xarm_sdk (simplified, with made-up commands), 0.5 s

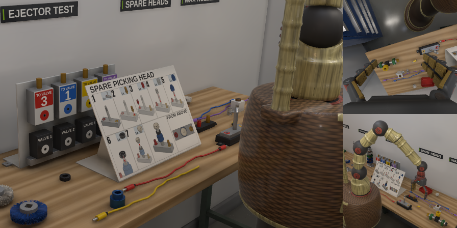R 384 -367 328, 0 0 -100, 0 100 0, 132. Base. Camera -799 1128 692, 75 -58 -33, -59 -80 6
arm.set_servo_cartesian([383.7, -366.9, 328.0, 179.9, -0.1, -180.0])
arm.set_gripper_position(850)
base.move(0.0, 0.0, 0.0)

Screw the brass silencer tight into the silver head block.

arm.set_servo_cartesian([405.4, -336.5, 318.3, 180.1, 0.1, -177.9])
arm.set_gripper_position(592)
base.move(0.2, 0.0, 0.0)
